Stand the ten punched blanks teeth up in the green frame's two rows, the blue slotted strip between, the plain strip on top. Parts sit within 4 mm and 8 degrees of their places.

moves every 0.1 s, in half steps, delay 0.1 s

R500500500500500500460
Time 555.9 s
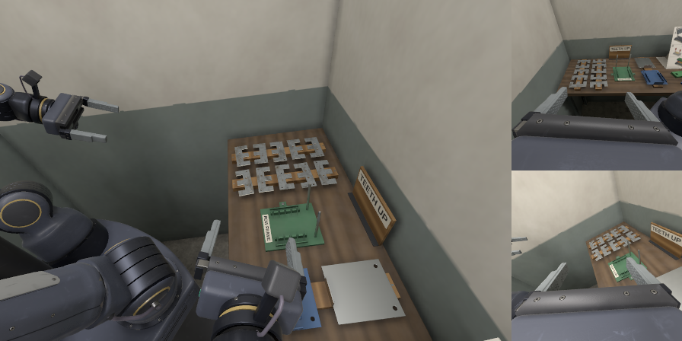C545 R494580297501535594594531487110e419536244 L397578383589543514508514401110e295539317

R500500500500500500460 L503500491
R499500502500500500460 L509500472
L516500453
R500498500500500500460 L521500437
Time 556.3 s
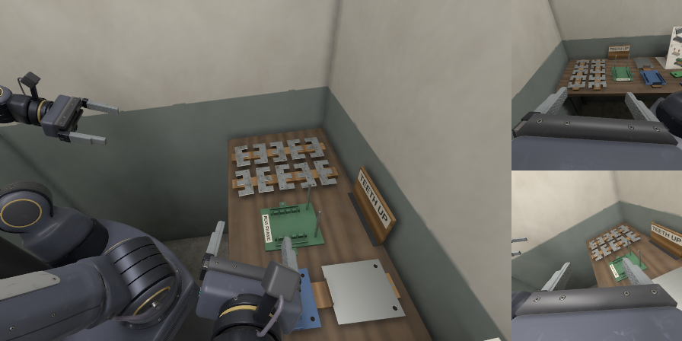C545 R494580297501535594594531487082e419536244 L399578378589543514508514401110e294542314

R502498501500500500460 L521500437
R502500501500500500463 L517500447
L512500464
hold
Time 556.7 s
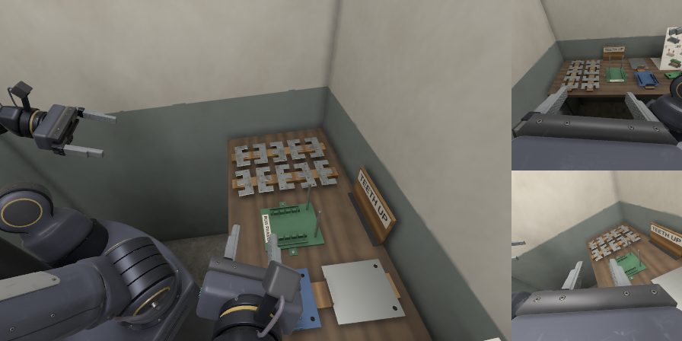C545 R494580297501535594594531487034e419536244 L403578367589543514509514401110e292546307

hold
hold
hold
hold
hold
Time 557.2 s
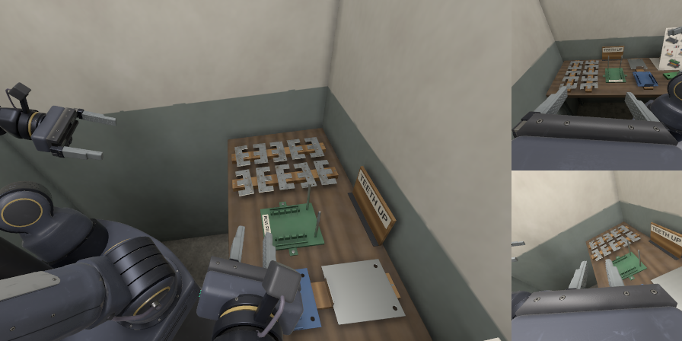C545 R494580297501535594594531488033e419536244 L403578367589543514508514401110e292546307

hold
hold
L501498503
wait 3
R499494502 L499494502
R499480502e497482501 L499480502e497482501
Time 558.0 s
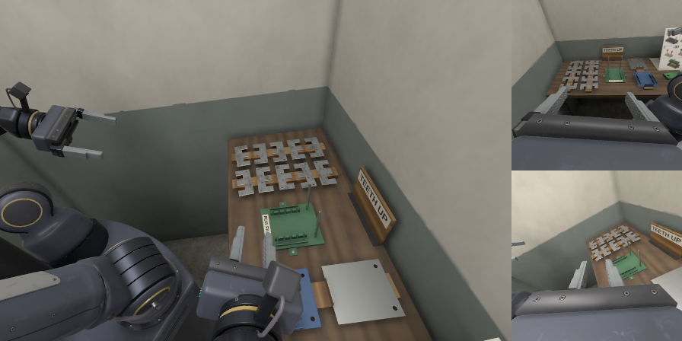C545 R494580297501535594594531488033e419536244 L403577367589543514508514401110e292546307

R499462502e498464499 L499464502e497464501
R500450500e500452500 L499452502e499452502
R500452500e499454502 L500452500e501454498
R501458503e500456500 L502458501e500456500
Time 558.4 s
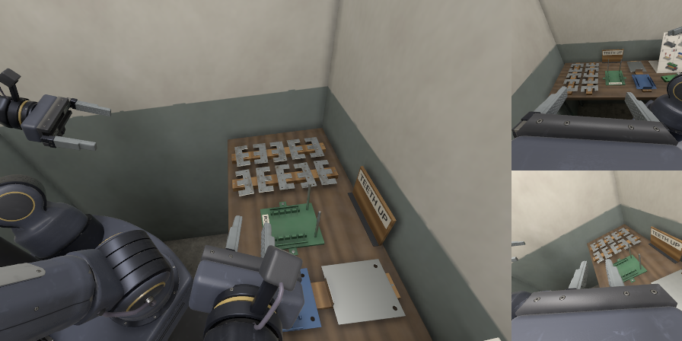C545 R494570297501535594594531487033e418528244 L403568367589543514508514401110e292538307

R501472503e503464499 L501472503e499462504
R499488502
hold
L500500500
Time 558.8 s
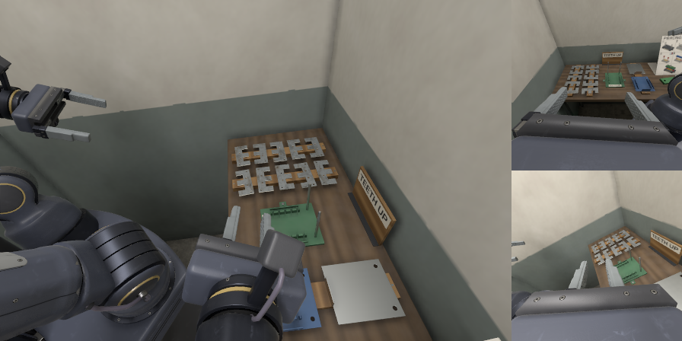C545 R494567297501535594594531488033e419523244 L403565367589543514508514401110e292533308

hold
hold
B501501499
B505507494
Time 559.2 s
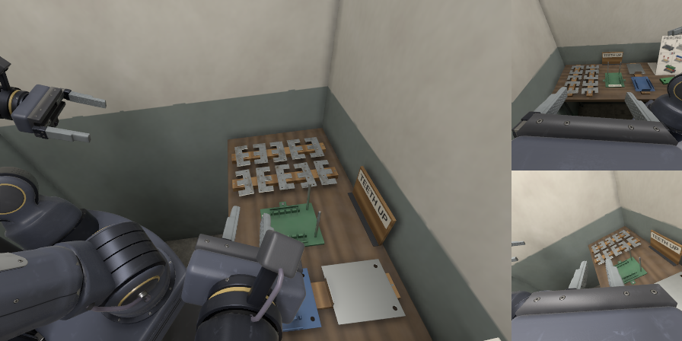C545 R494567297501535594594531487033e419523244 L403565367589543514508514401110e292533308

B511517486
R498498506 B518527477
B524535470
B530544463
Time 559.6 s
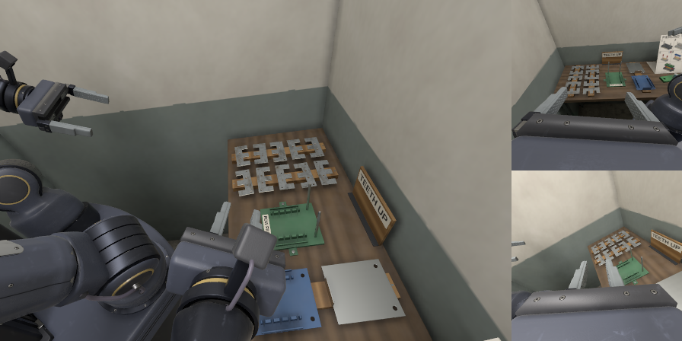C545 R488567300506535594593532482033e409523253 L401565376590543508503514401110e287533324

B534549459
B538553454
B540555453
B541557451
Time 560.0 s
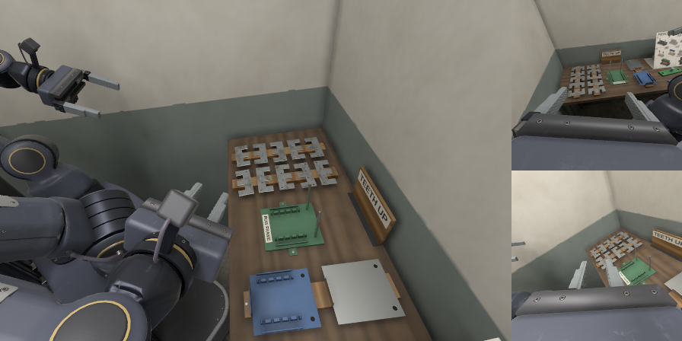C545 R475567311518535592590531470033e392523273 L399565396590543497490514401110e279533359

B540556452
B538553454
B534548459
B528541465
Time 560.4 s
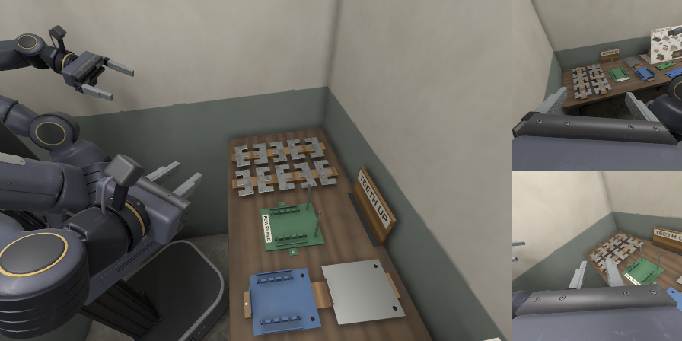C545 R463567324530535589586531459033e376523296 L399565419589542485477514404110e275533397

B522532472
B516524479
B510514488
hold
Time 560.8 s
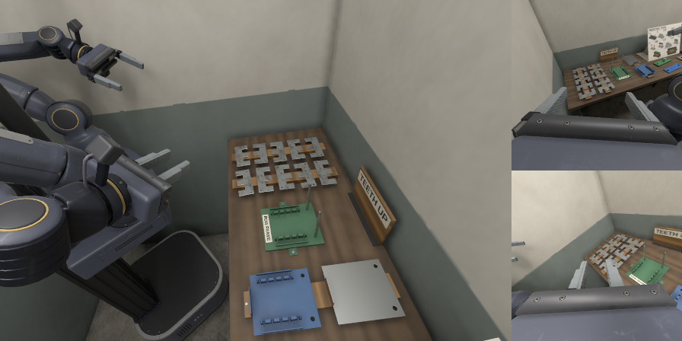C545 R459567330536535587583531453033e370523308 L401565429588543479471514405110e276533415

hold
hold
hold
hold
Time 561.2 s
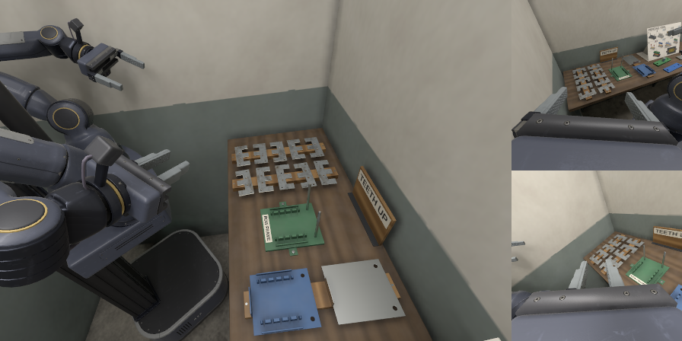C545 R459567329536535587583531453033e370523308 L401565428588543479471514405110e276533415

hold
hold
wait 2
R505500504499500497500
R513500511494498494500
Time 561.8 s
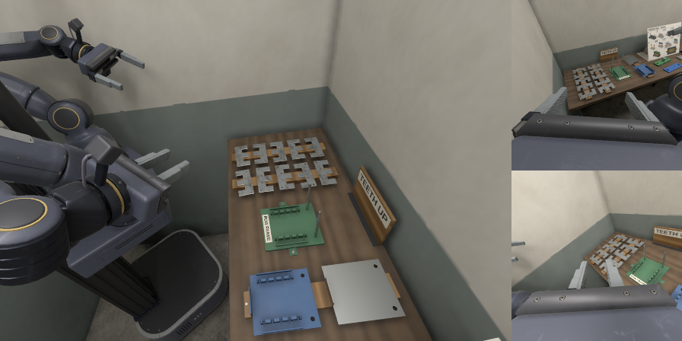C545 R459567330536535587583531453033e370523308 L401565428588543479471514405110e276533415

R525500519489498488500e515488507
R536502526485496482500e523482512
R546504534480494477500e529480514
R556508542475492473500e534480513
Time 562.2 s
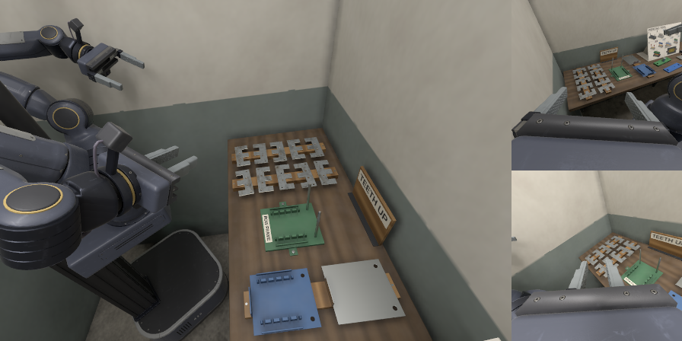C545 R465567334537538584586519453033e374520310 L401565428588543480471514405110e276533415

R563510550472492470500e539478517
R569516559470488465500e546476519
R572524568466486462500e554474522
R572532576463482458500e560476522
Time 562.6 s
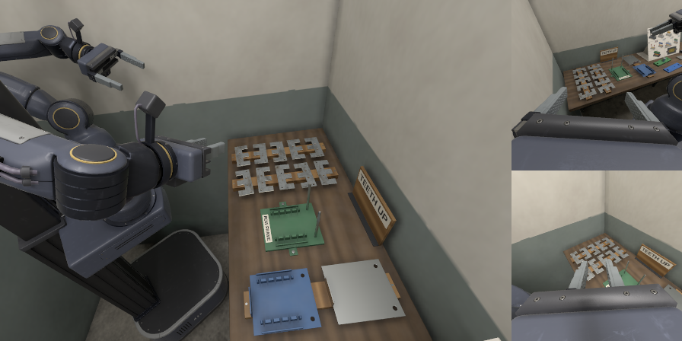C545 R478570344541546579591489459033e384515314 L401565428588543480471514405110e276533415

R571540586459480457500e566476524
R565548589459476457500e570480523
R559560595457474457500e579482524
R550572598457472458500e584488526
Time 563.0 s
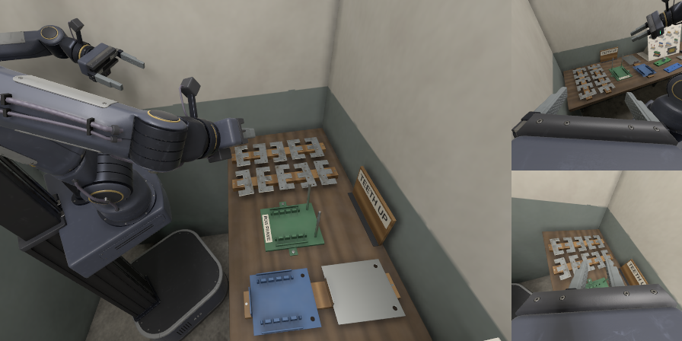C545 R492579362544555571587454482033e399511319 L401565428588543480471514405110e276533415

R537582592455476464500e585492524
R526590576458484474500e580498520
R513592557460492481500e574504518
R500594544461496485500
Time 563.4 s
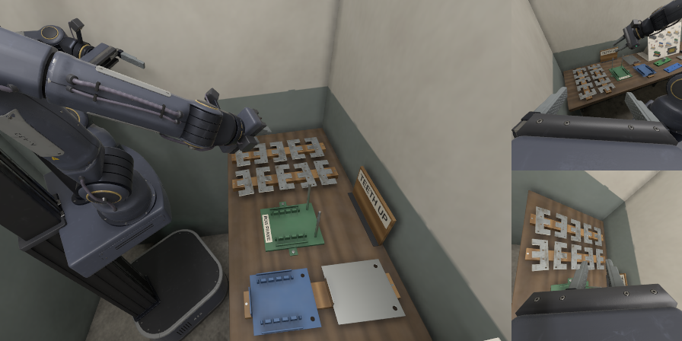C545 R499596380548564560575434511033e416510323 L401565428588543480471514405110e276533415

R491590535460494487500
R480582529462492488500
R472576520461490489500e572520505
R464568513463490490500e570526498
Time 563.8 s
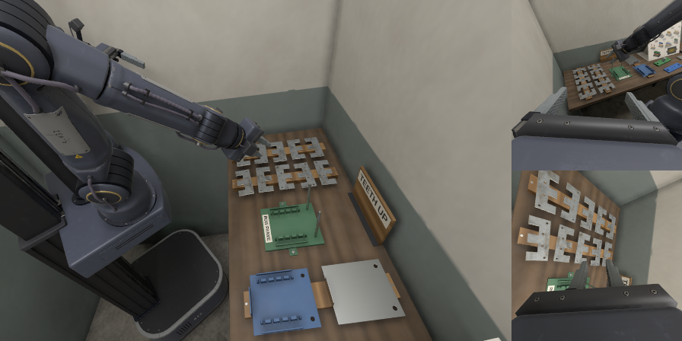C545 R497615387552574543567434534033e431513326 L401565428588543480471514405110e276533415

R460560501463490492500e567528495
R457546503465488493500e562530497
R457536496466488493500e557532493
R459528491468488494500e553532492
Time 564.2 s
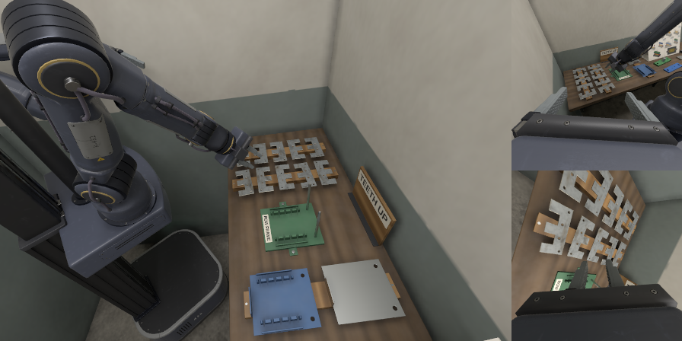C545 R490625388553580528561441553033e441518325 L401565428588543479471514405110e276533415

R462520488470488494500e549532493
R466514487472488495500e542532493
R469510486476490496500e537530491
R474504483478492495500e531528489
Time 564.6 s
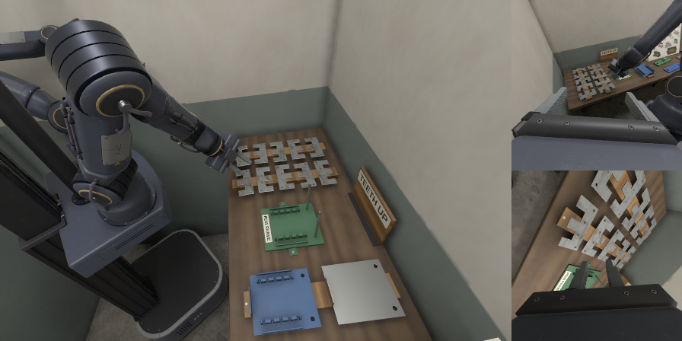C545 R481631385555583514552453571033e453526323 L401565428588543479471514405110e276533415

R480498485482494496500e526524492
R484498484486496498500e520520492
R489498488491498497500e515514494
R493498489494498498500e508512494
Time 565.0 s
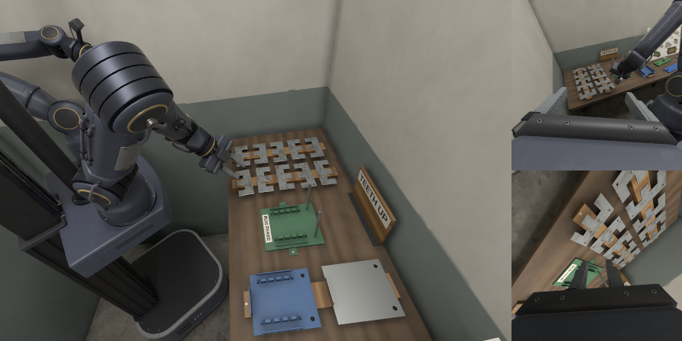C545 R477631382556582507548461578033e457530321 L401565428588543479471514405110e276533415

R496498494496500499500e505506497
Re504502501
hold
R500498500
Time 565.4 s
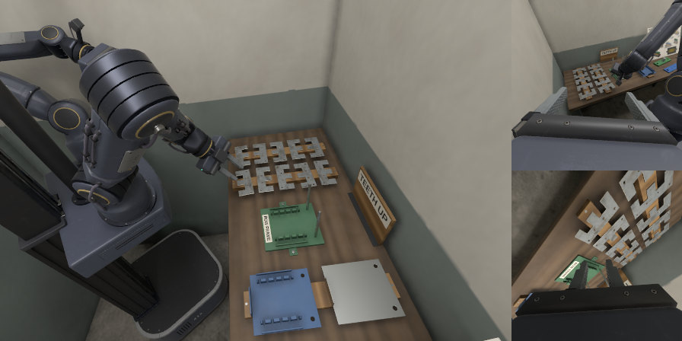C545 R476630381557582505548462579033e458531321 L401565428588543479471514405110e276533415

hold
R500500500500498500497
R498508499496492499500
R497520501489484501500
R497540503473456499500
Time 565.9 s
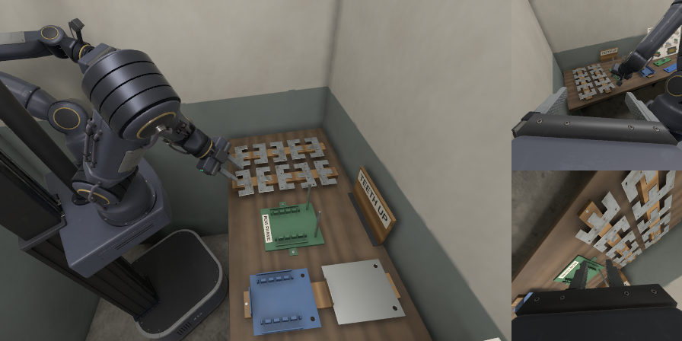C545 R476632381557582506543465583033e459532322 L401565428588543479471514405110e276533415

R497558503456428500500e549546516
R495566503451418501500e551550517
R496560501456424500500e542544518
R496542501471448499500
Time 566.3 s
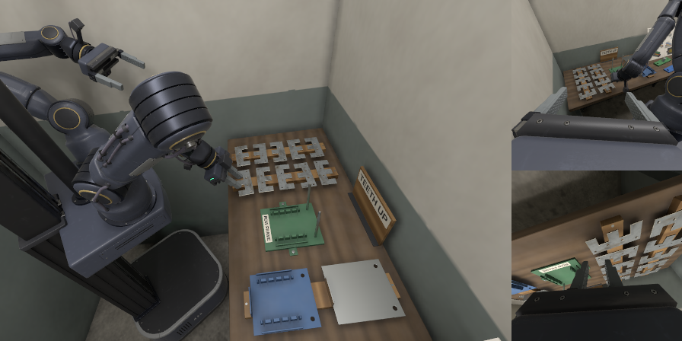C545 R476645382553584508494494600030e469542325 L401565428588543480471514405110e276533415

R496528501485474499500
R497512501
hold
hold
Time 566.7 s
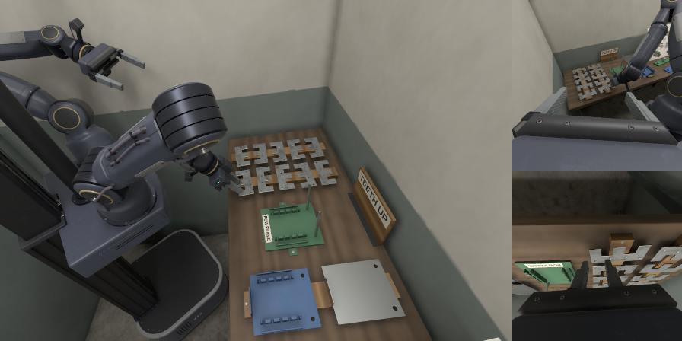C545 R475648382552585509483500599030e472545327 L401565428588543479471514405110e276533415

hold
hold
hold
R499498497
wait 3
R497508501
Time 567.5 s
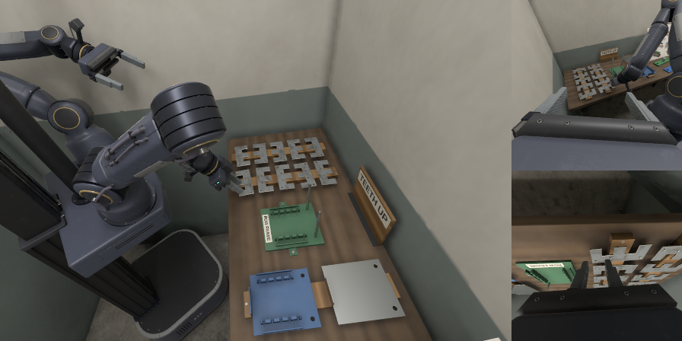C545 R475648382552585509483500599030e472545327 L401565428588543479471514405110e276533415

R496518501
R496528501
R496530499
R502530501
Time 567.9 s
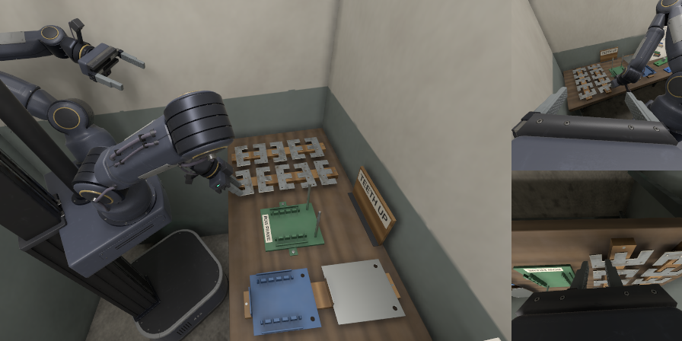C545 R475653382552585509483500599030e476551328 L401565428588543479471514405110e276533415

R506526500e518536497
R508522501
R504518499500500500470
R502510501
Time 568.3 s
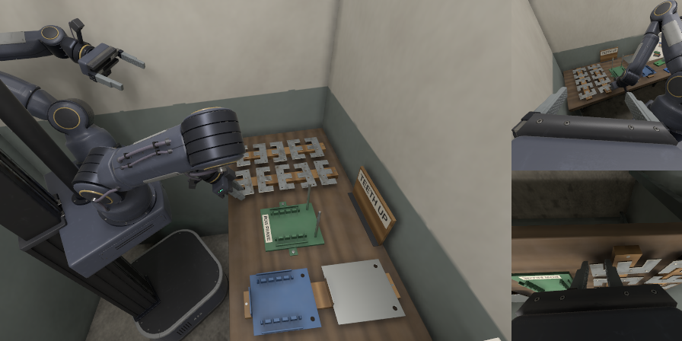C545 R476658382552585509483500599030e479557328 L401565428588543479471514405110e276533415

hold
hold
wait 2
R497496501
R500486500
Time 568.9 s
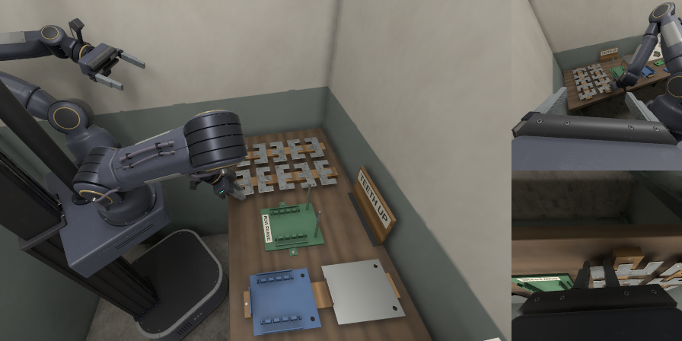C545 R476659382552585509483500599024e479557328 L401565428588543479471514405110e276533415

R503476499503504499500
R518464491515522499500
R535458484528542497500e468470450
R545462477546566496500e471490436
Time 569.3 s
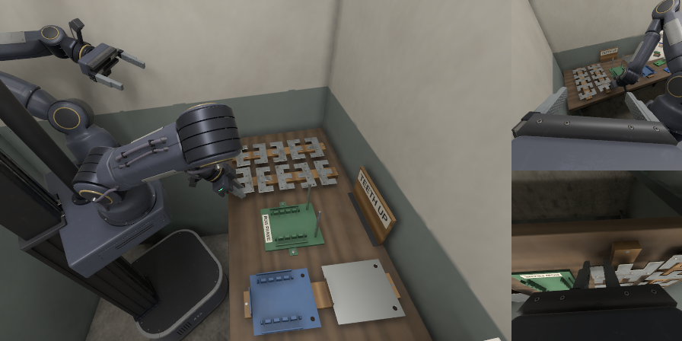C545 R479653381553584509493494600024e474551323 L401565429588543479471514405110e276533415

R545472477557580493500e485514438
R547476478563588493500e489530437
R547480480567586495500e489542437
R547482480570584493500e490552436
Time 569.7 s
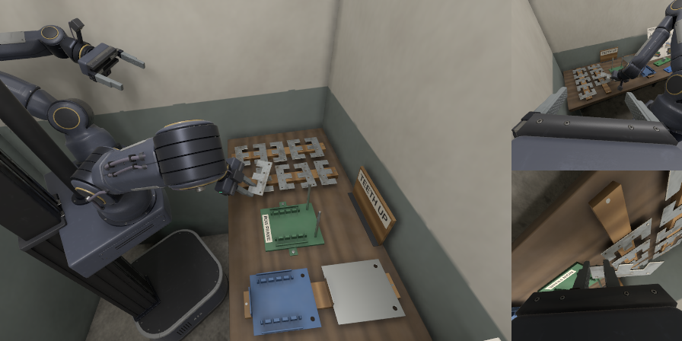C545 R489648376561579509545456578024e471556310 L401565428588543479471514405110e276533415

R547482478574584493500e486562432
R547484480574580493500e486570434
R547486480576580493500e483578436
R549488480580578493500e478592438
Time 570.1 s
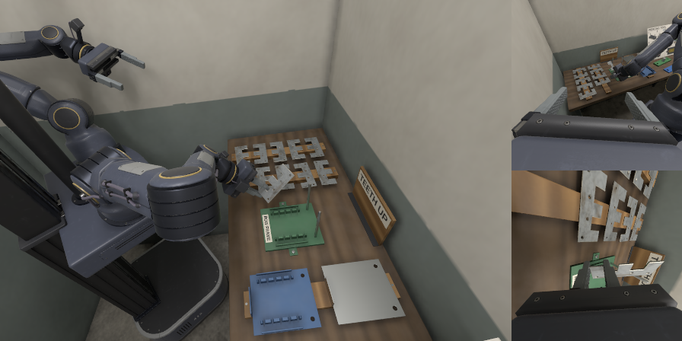C545 R497645372569572509570431520024e469565300 L401565428588543479471514405110e276533415

R549488480583576491500e474600443
R549488480583572491500e470606450
R549490480585570492500e465616459
R549494480587568493500
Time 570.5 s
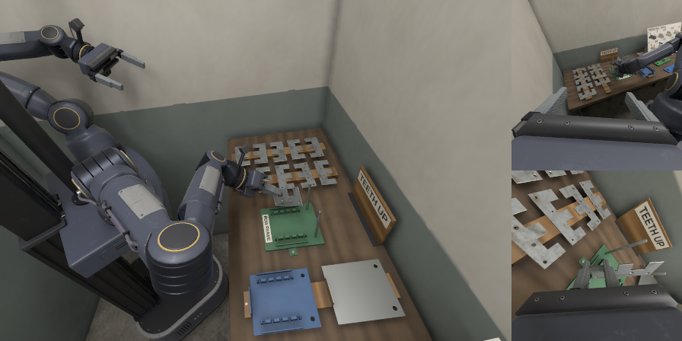C545 R509643368577563509552444435024e462591286 L401565428588543479471514405110e276533415

R551496481587564493500
R550500483570550493500
R549504485552536494500
R537506491531520495500
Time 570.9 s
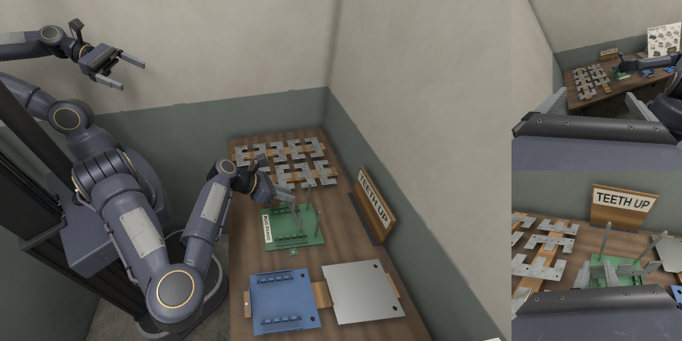C545 R520643363583555508516490402024e455612283 L401565428588543479471514405110e276533415

R522508497513508498500
R508504501
hold
R497498501498500499500
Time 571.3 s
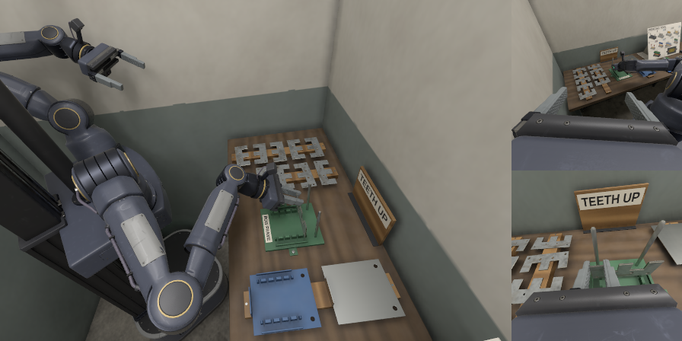C545 R524644363584553508509500400024e454615283 L401565428588543479471514405110e276533415

hold
hold
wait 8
R501500498
R501504498
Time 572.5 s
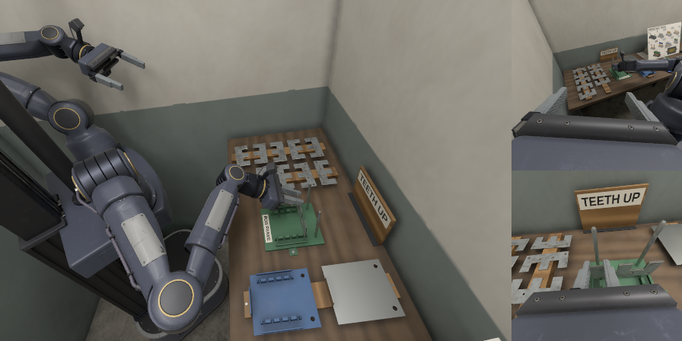C545 R524644363584553508509500400024e454615283 L401565428588543479471514405110e276533415

R501510498
R498514499
R498516499
R497516501
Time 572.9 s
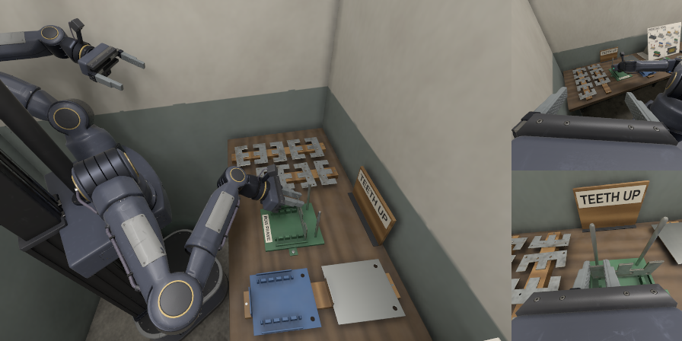C545 R524647362584553508509500400024e453616283 L401565428588543479471514405110e276533415

R497514501
R497510501
R500504500
hold
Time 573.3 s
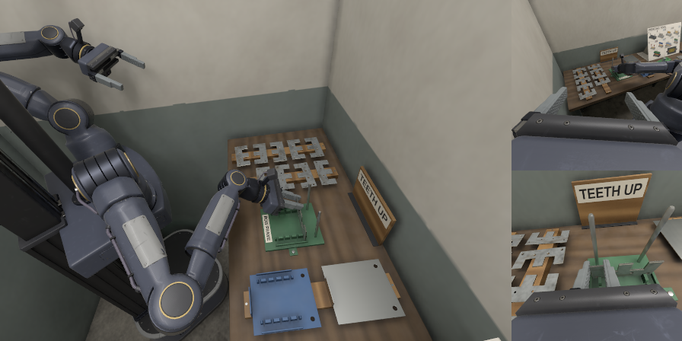C545 R524650362584553508509500400024e452618283 L401565428588543479471514405110e276533415

hold
R500500500500502500512
hold
hold
hold
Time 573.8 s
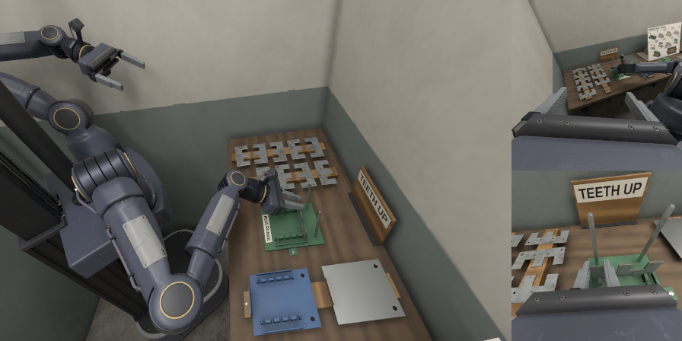C545 R525650362584553507508500400035e453618283 L401565428588543479471514405110e276533415

hold
hold
R492496499
R481488500
R465480505500500506500
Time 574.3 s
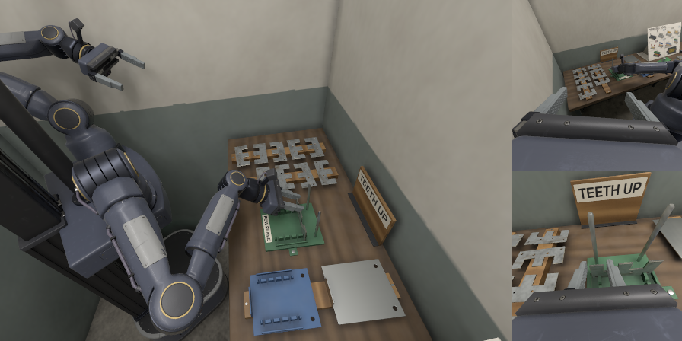C545 R523649362584553507508500400036e452618283 L401565428588543479471514405110e276533415

R447472520498500518500e522480509
R443474540496500539497e551482536
R446486562495500561500e584478572
R453498579493500578500e601472596
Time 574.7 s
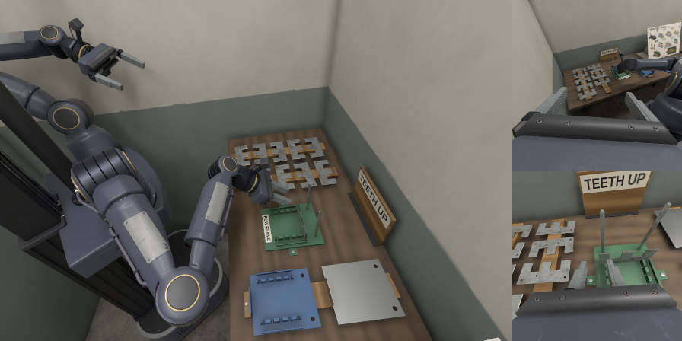C545 R512645369568573506508500400036e462614290 L401565428588543479471514405110e276533415

R459502587493500584500e599456608
R464504591492500588500e590426610
R468504591492500588500e574416607
R469504589493500586500e559430614
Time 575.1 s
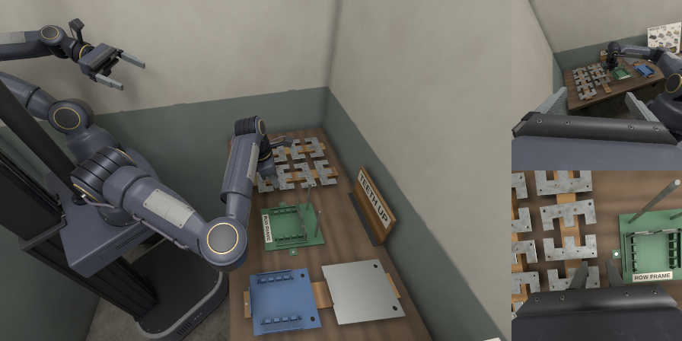C545 R505646387515599501508499400033e480601312 L401565428588543480471514405110e276533415

R471506589495500587500e548442623
R477506583495502574500e534454621
R484506573498502552500e521476604
R488504557498502531500
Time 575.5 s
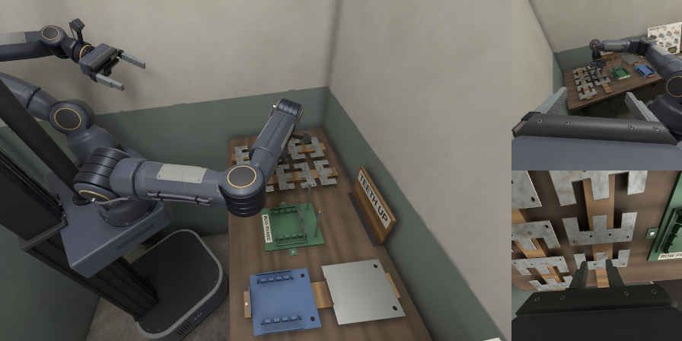C545 R501647405464593497508500400033e487592336 L401565429588543480471514405110e276533415

R491506535499500515500
R494502519
hold
hold
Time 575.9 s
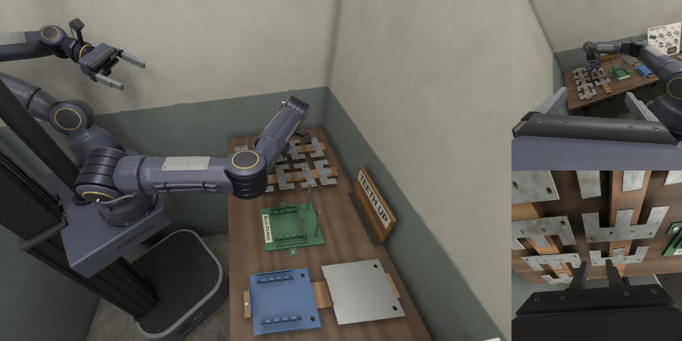C545 R499648410458590496509500400033e488593343 L401565429588543480471514405110e276534414

hold
R500508500
R502518501
R501528498
R499530497
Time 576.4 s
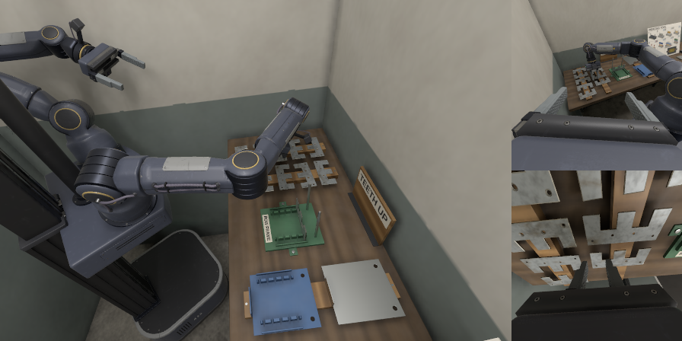C545 R500651410458591496509500400033e488595343 L401565429588543479471514405110e276534414

R496530499
R494526500
R492520499
R492516498500500500467
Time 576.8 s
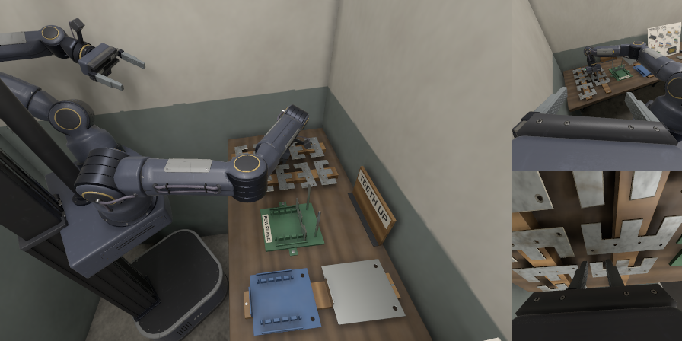C545 R499657410458591496508500400033e488598343 L401565429588543479471514405110e276534414

hold
R496502499
hold
R498498499
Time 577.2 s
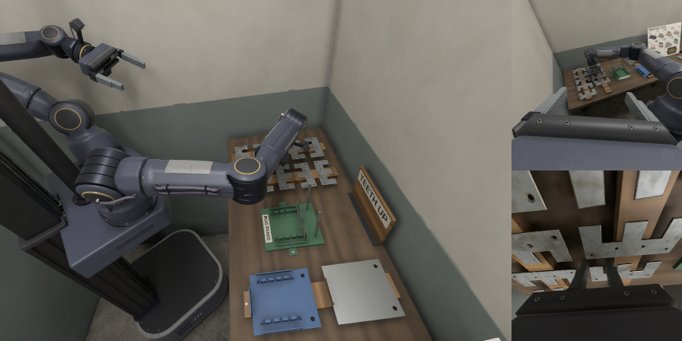C545 R499659410458590496508500400024e488598343 L401565429588543479471514405110e276534414

hold
R498496499
R498488499
R499474496501500496500
R504456482501500485500
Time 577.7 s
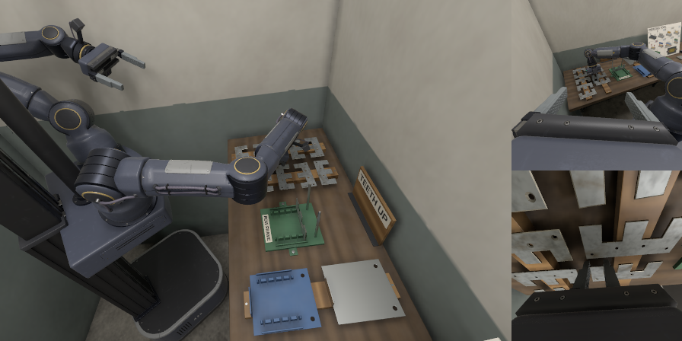C545 R499658410458591496508500400024e488597342 L401565429588543479471514405110e276534414

R511446468503500472500
R521452450504500451500e488442416
R525462437505500434500e478440400
R528472429505500426500e467436395
